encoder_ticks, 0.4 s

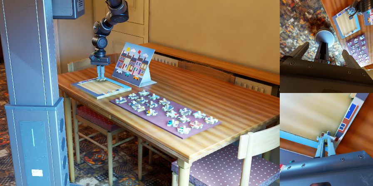R joints 59 11 -97 49 -60 -14 139, 546 -171 816, 0 -1 -100, 22 98 -1, 10. L joints 122 2 -94 132 -66 22 -137, 316 28 1257, 0 0 -100, 0 -100 0, 110. Torso joints 930. Base. Camera -1392 -494 1420, 94 4 -34, 5 -100 1
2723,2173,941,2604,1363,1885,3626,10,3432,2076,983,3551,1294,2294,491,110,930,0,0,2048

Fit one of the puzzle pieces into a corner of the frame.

2714,2160,936,2571,1378,1894,3607,0,3431,2075,982,3549,1294,2294,490,110,930,0,0,2048
